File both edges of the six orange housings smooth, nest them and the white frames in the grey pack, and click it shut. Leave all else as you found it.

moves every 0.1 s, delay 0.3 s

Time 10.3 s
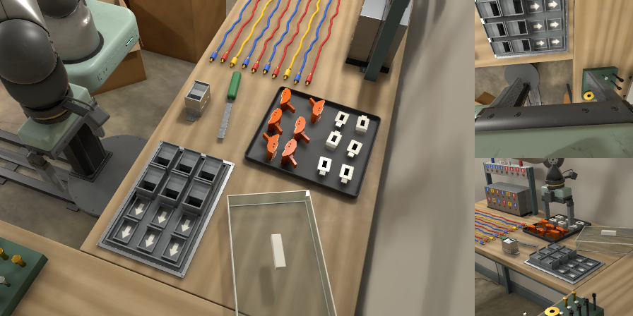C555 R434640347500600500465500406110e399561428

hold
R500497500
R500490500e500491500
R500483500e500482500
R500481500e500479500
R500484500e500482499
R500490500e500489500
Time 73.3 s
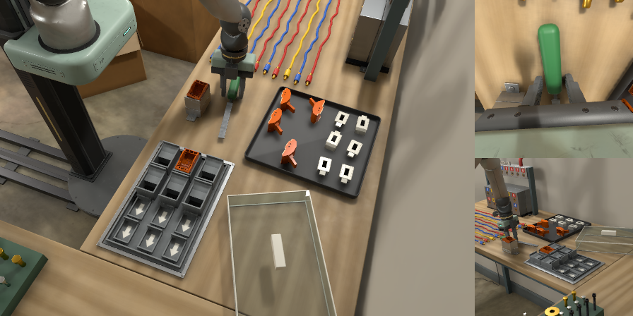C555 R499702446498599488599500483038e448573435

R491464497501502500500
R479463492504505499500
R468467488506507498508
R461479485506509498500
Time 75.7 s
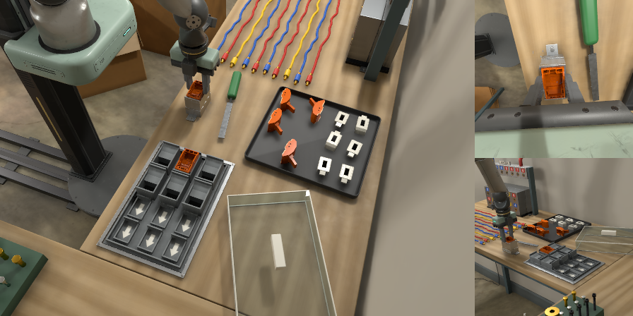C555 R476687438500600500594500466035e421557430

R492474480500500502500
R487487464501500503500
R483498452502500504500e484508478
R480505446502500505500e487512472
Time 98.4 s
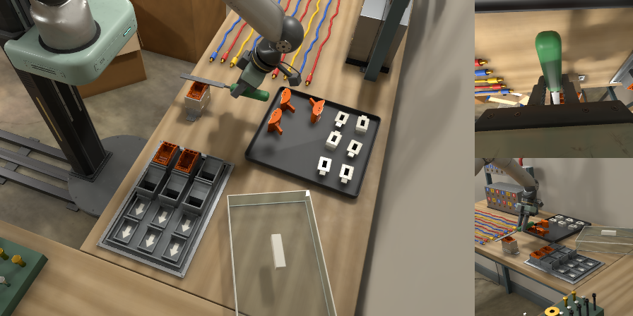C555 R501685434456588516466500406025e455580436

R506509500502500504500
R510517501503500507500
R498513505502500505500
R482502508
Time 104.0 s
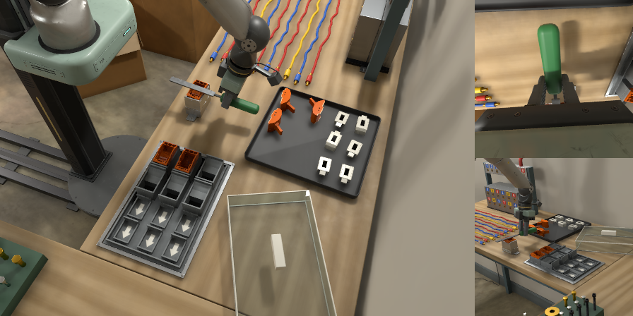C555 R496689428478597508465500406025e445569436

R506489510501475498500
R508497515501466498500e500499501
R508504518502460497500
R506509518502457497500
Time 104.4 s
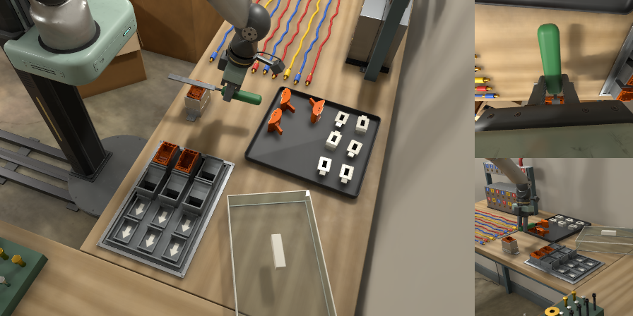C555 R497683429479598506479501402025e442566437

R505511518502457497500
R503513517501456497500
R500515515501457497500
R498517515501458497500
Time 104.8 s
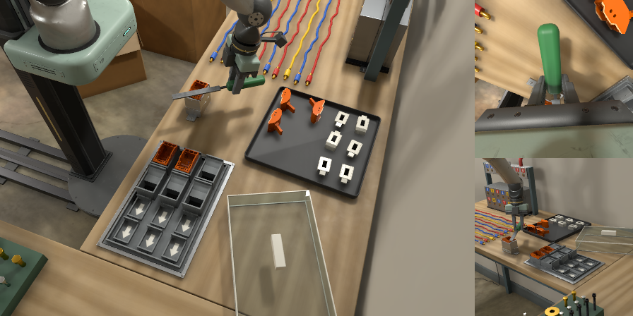C555 R500685437483598496540503408025e443566438

R498519512500460497500
R498519509500466498500
R498519507500475499500
R499518504500486499500
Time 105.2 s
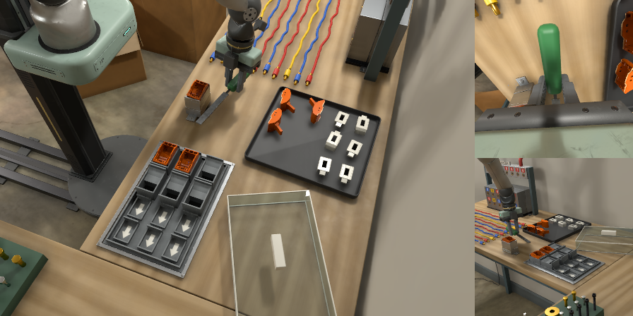C555 R500692444492599489588501453025e444567438

R499516502
R500509500
R500503499
hold
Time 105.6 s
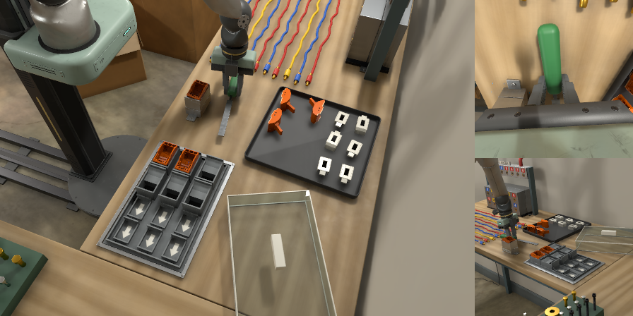C555 R499701446498599487599500483025e447570438

hold
R500500500500500500513
hold
hold
hold
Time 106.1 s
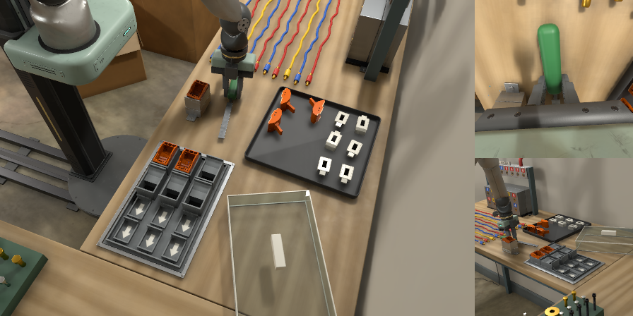C555 R499702446498599487599500483027e448571438

R500495500
R500486500e491494497
R498476499
R495467498501501500500
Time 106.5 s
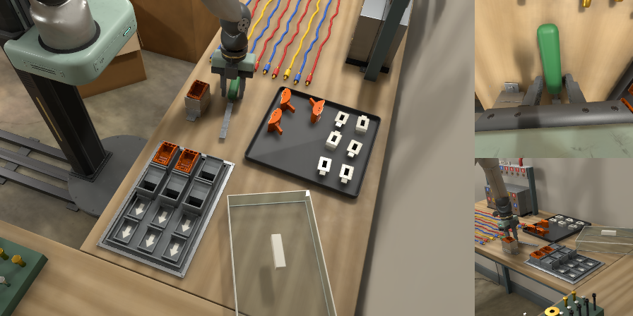C555 R499701446498599487599500483038e448571438

R485463495503503499500
R472464490504506499500
R463473487506509499508
R460487486507510498500
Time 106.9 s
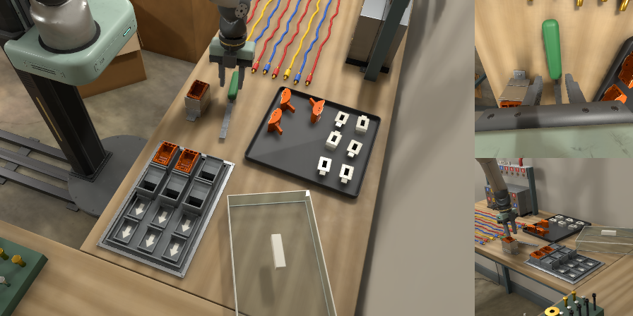C555 R498690446498599488598499482038e442566437

R465498487506508498500
R475504491504505499500
R487509495502503500500
R495512498
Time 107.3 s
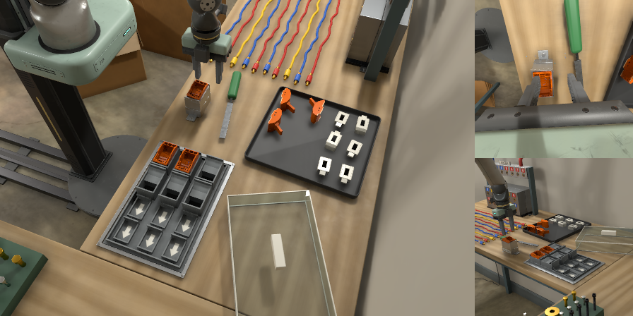C555 R480681439501600498595499468046e420554436

R499513500
R500512500
R500509500
hold
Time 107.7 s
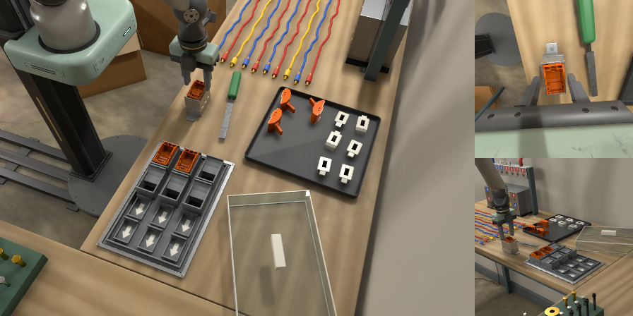C555 R476685438501600500594499465046e420554434

hold
hold
R500500500500500500485
hold
hold
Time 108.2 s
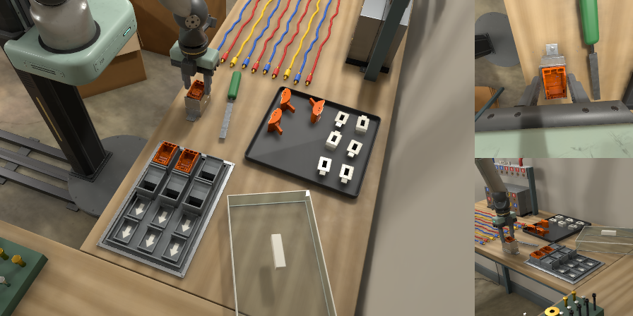C555 R476688438501600500594499465046e422556433

hold
R500495500500500500495
R500487500
R500476500
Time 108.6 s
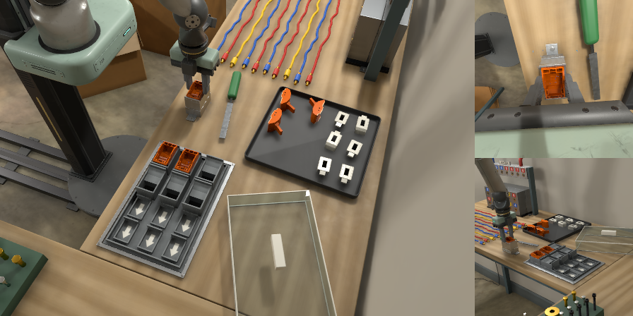C555 R476688438501600500594499465035e422556433

R500466500
R501463492
R503468480500500499500
R507476465500500498500e484498493
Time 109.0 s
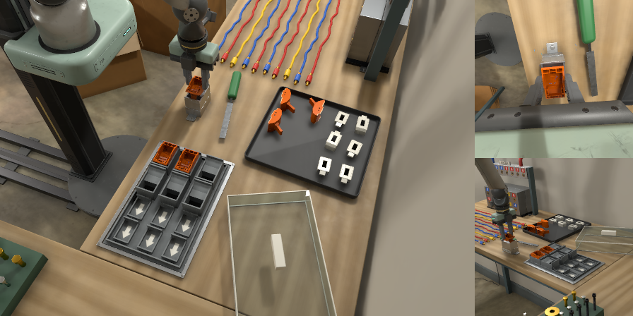C555 R476682438501600499594499465035e418553435

R509484452499500497500e489505482
R510493443499500497500
R510502440499500497500
R510511440498500496500
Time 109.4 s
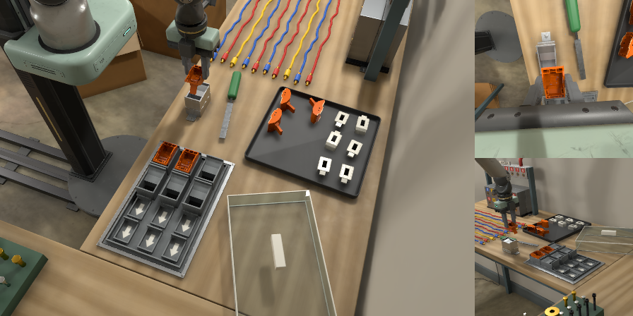C555 R478668429502600499594498465035e409549437

R509519442498501496500
R509524448498500497500
R508527456498500497500
R506524467
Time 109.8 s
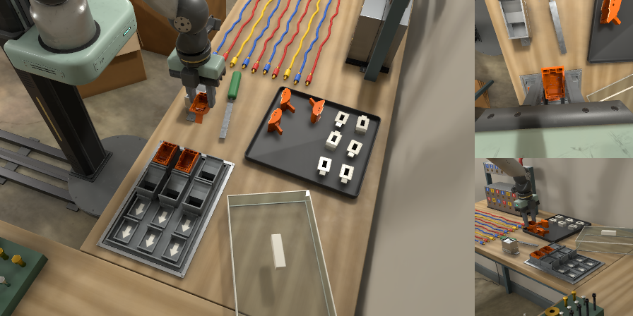C555 R483669400508600498593492465035e409559421

R504517478499500498500
R503510488
R501504495
hold
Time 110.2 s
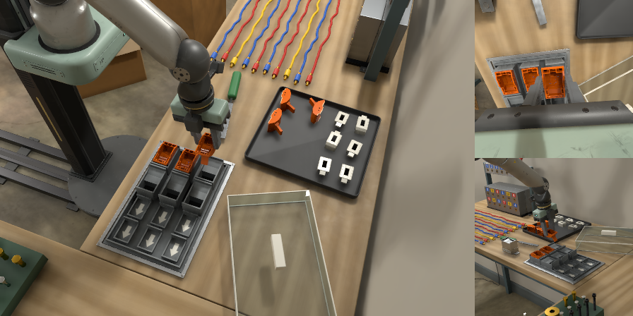C555 R486679382511599496593488465035e411568411

hold
hold
hold
hold
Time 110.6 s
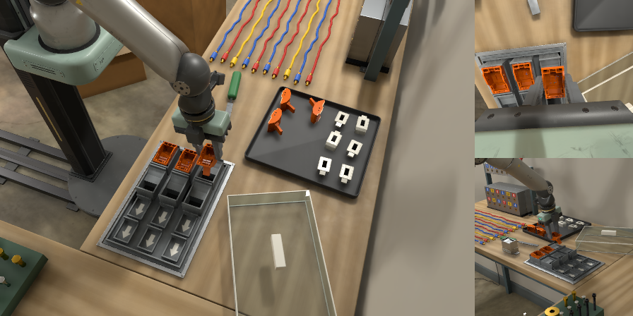C555 R487681380512599496593487465035e412569410

R501509501
R501519501499500499500
R500522500
R499519500
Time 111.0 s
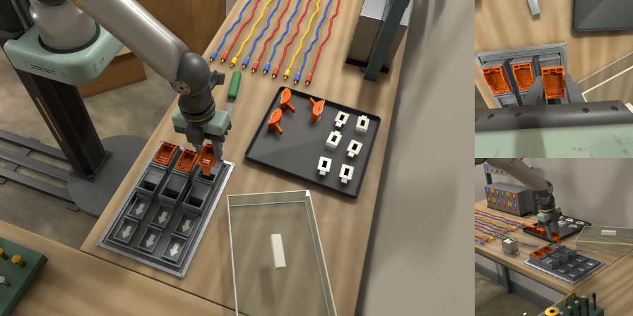C555 R487681380512599496593487465035e412569410

R500513500
R499507500
R498502500500500501500
R497501500501500502500
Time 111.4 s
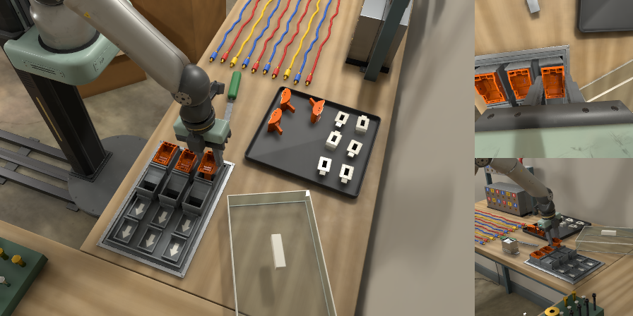C555 R487690380513599495593486465035e415573408

R499502500503500505500
R500503499504500508500
R501503499503500508500
R502503500501500505500
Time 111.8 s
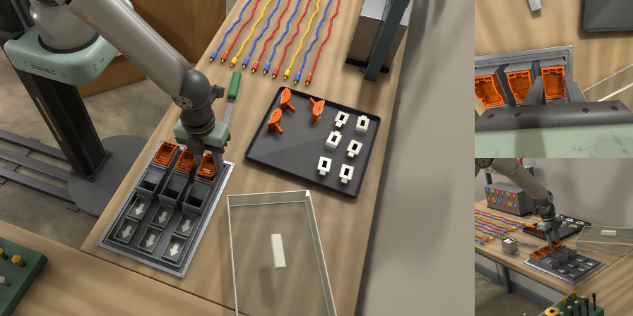C555 R486691381512599496593488466035e415574407

R501502500500500503500
hold
hold
hold
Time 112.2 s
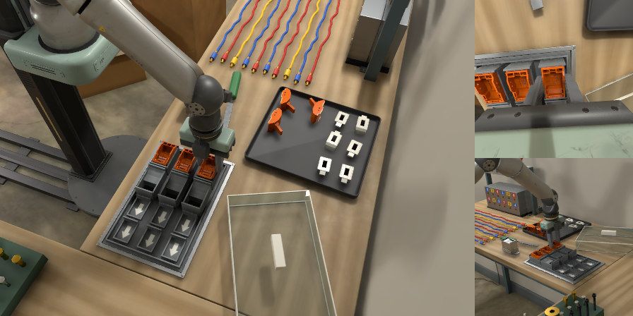C555 R487693380501600499594499465035e420578406

hold
hold
R500500500501500500510
R500500500501500500508
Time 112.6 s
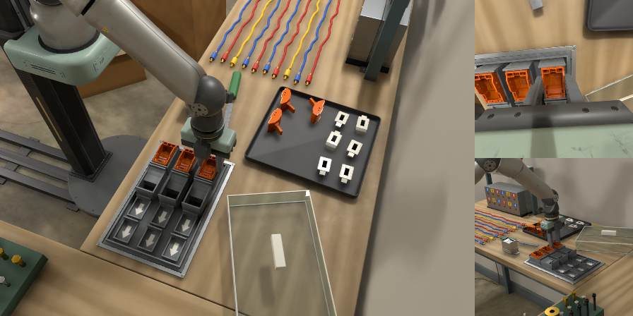C555 R487693380500600499594500465035e420578406

hold
hold
R500496500
R500487500
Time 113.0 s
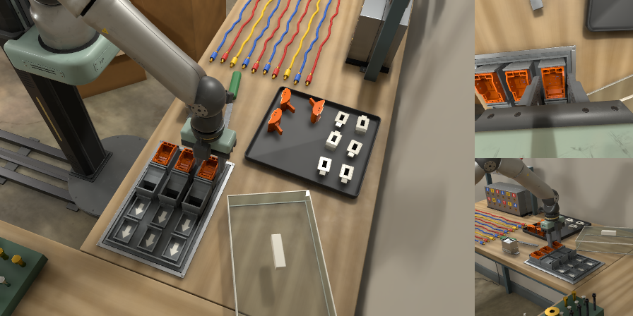C555 R487693380500600500594500465045e420578405

R504481506499504498500
R513481515499512496500
R523487527500520494526
R532497538500528492500e517487521
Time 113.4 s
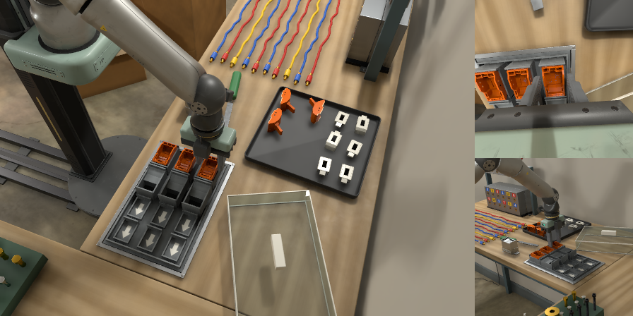C555 R487690380500600500594500465043e419577406

R537503545500534491500e525489526
R539504547502536490500e529489532
R539503548503536488500e530490536
R539504548504535488500e531492539
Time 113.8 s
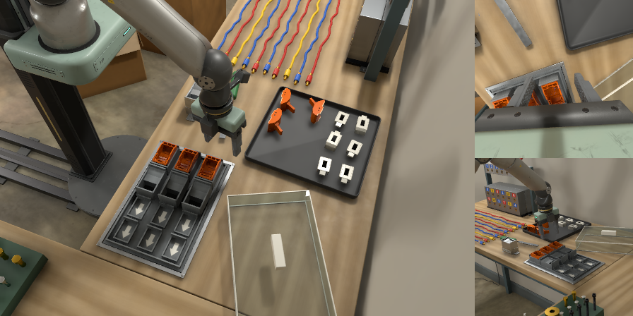C555 R496685391509600498579492439069e423570414

R539504547506535488500
R539503547507535487500
R536503543507532488500
R531503538507527490500
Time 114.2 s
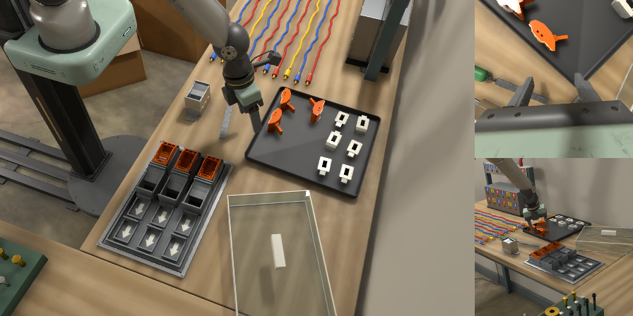C555 R513687413523597493534485407069e436566430

R524502529506521492500
R516501520504514494500
R509501512502508496500
R504500504
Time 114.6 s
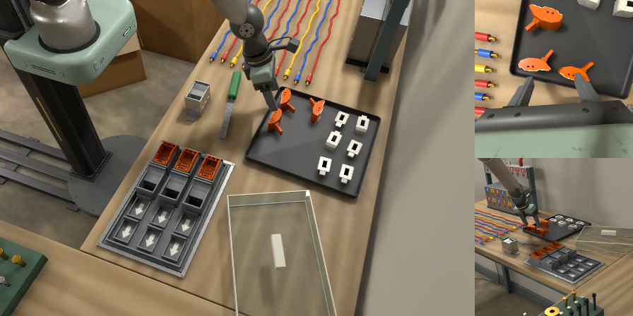C555 R529689432536593489485495401069e449566450

hold
R500500500
hold
R500505500500500500500
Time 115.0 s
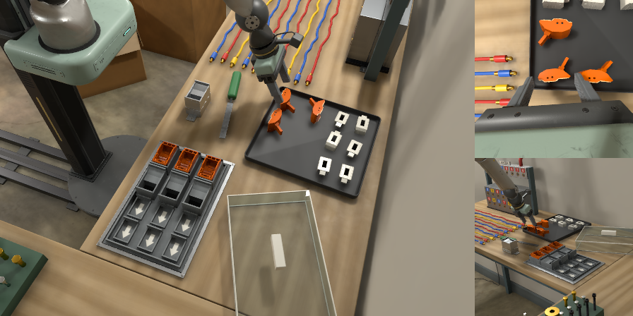C555 R533689438540591487470500404069e452567458

R500514499500501500500
R500520500
R500521500
R500516500
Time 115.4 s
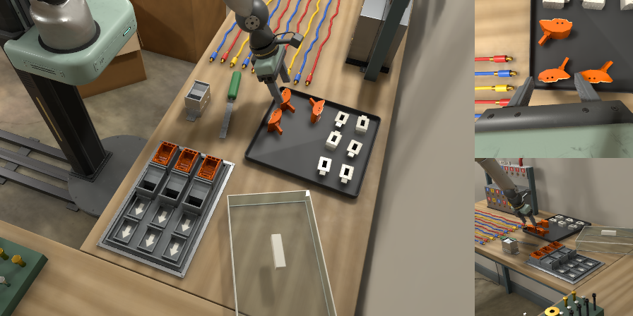C555 R533690438540591487470500404069e453567458

hold
hold
hold
hold
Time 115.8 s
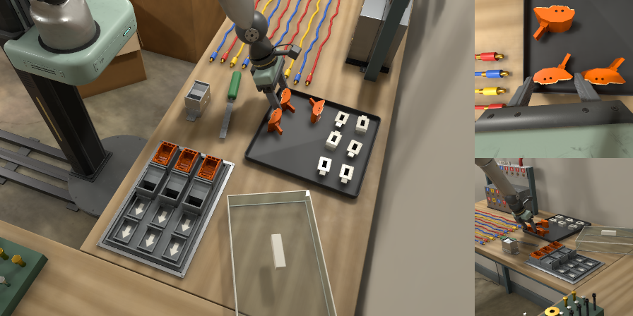C555 R533698438540591487470500405069e457572459

R500500500500500500488
hold
hold
hold
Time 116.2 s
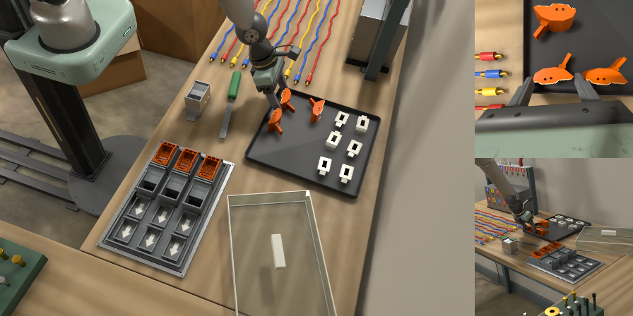C555 R533698438540591487470500405069e458572459

R500495500
R500486500500500500496
R495479499502500504500
R486475498505500511500
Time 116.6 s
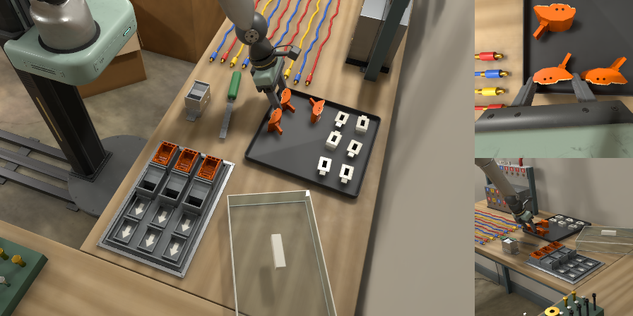C555 R533698438540591487470500405061e458572459

R475478496508501521500
R463485496512501531500
R456489496515501538500
R452488495516501541500
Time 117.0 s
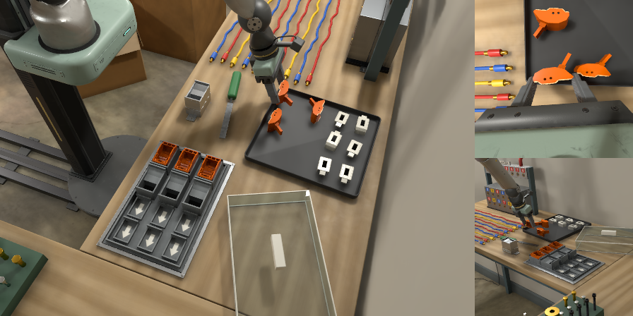C555 R529689437529595491469501405061e452567455

R452485495516501542500
R453483495515501542500
R457484495514501539500
R464486495512501533500
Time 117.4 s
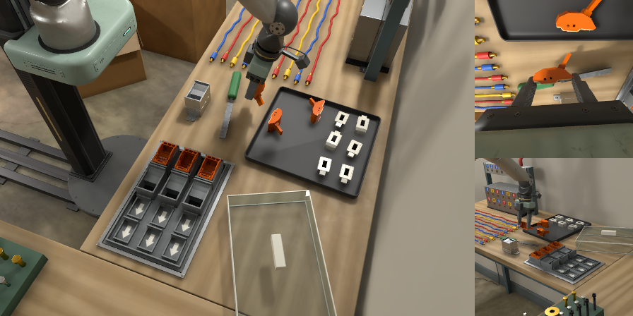C555 R510683435473596512467502406061e452572444

R473489495509500526500
R481492497506500518500
R489496499503500511500
hold
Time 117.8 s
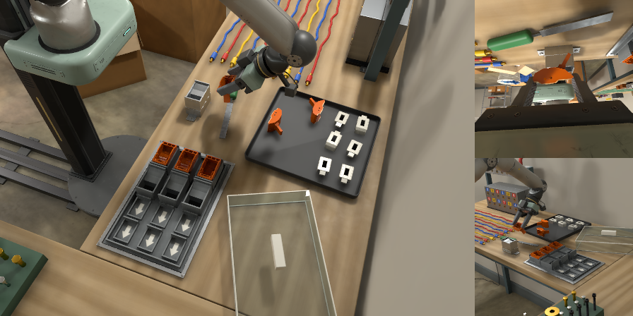C555 R493676432430565528464501407061e461587438

R499500500
hold
hold
R492500503
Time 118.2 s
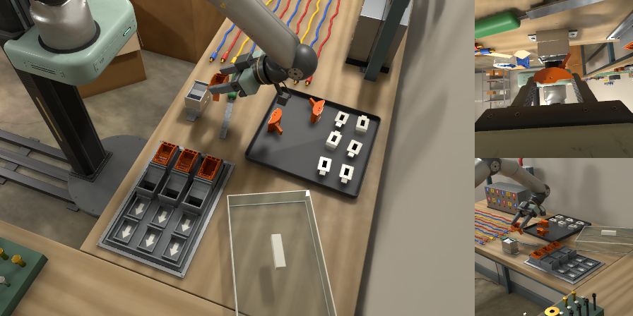C555 R489674432421554530464500407061e463592436

R483500507
R475500510
R472502511
R477509509
R486516505
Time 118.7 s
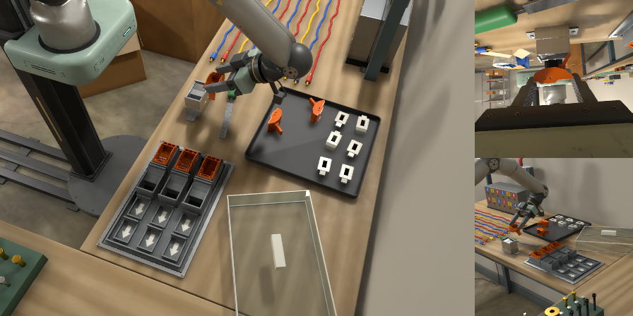C555 R485674433421554530464500407061e461589437

R494518502500499500500
R498516500
R499511500
R500506500
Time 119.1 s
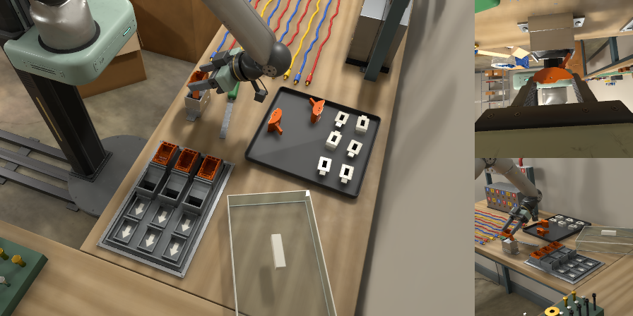C555 R475678437421554530464500407061e458584437

R499503500
R498501500500500502500
R499501500502500506500
R500502500503500509500
